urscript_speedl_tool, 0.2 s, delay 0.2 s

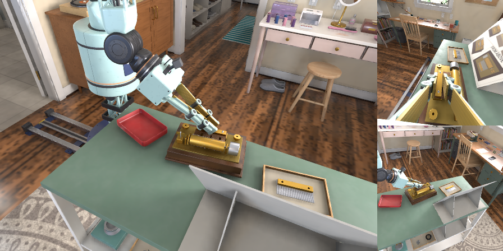R 87 484 576, 75 63 -21, -27 0 -96, 17. Base. Camera 576, 3 65 76, 100 -4 0

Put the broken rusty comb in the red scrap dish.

speedl(in_tool([0.050, -0.002, -0.044, 0.00, 0.00, 0.00]), a=5)
rq_move(241)
set_base([0.000, 0.000, 0.00])
